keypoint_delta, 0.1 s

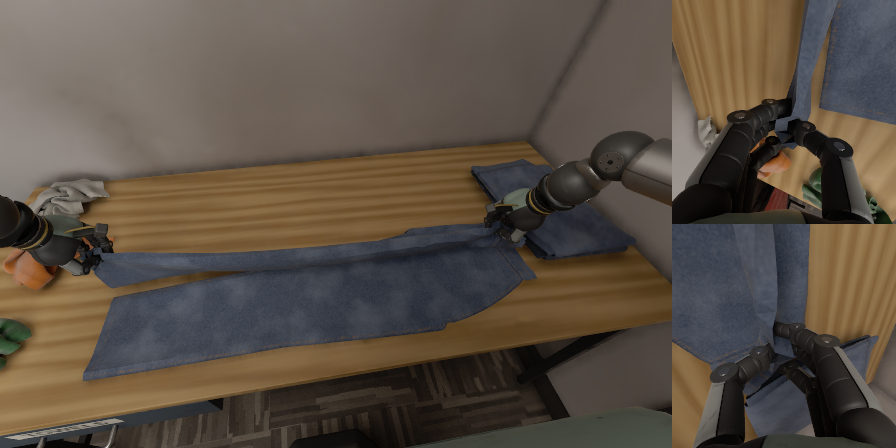R 402 562 486, -6 92 38, -13 -38 91, 1, tips 0 -13 142, 23 -3 144, 0 5 148, -23 -11 141. L -511 522 373, -6 92 38, 13 39 -91, 1, tips 0 11 144, 23 3 144, 0 -8 147, -23 7 141. Base. Head -9 49. Camera 1443, 0 75 66, 100 0 0

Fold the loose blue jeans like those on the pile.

R501500501501499505502502496t500526485i500489493m500479489r500494496 L498500501500498504501502496t500469480i500512493m500522490r500505497 B500500500 E500500
